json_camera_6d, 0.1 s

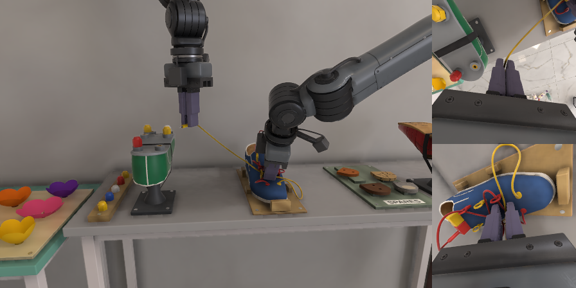R 133 68 706, -2 69 73, -15 72 -68, 12. L -58 -51 633, 2 97 25, 86 11 -50, 6. Base. Camera 311, -2 -97 -24
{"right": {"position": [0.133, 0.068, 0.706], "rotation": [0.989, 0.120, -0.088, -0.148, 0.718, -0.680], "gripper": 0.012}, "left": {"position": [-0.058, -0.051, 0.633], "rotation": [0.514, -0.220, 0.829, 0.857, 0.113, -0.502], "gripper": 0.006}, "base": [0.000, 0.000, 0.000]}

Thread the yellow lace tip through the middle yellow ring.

{"right": {"position": [0.135, 0.070, 0.707], "rotation": [0.989, 0.117, -0.089, -0.146, 0.720, -0.678], "gripper": 0.013}, "left": {"position": [-0.079, -0.086, 0.612], "rotation": [0.377, -0.228, 0.897, 0.926, 0.073, -0.371], "gripper": 0.000}, "base": [0.000, 0.000, 0.000]}
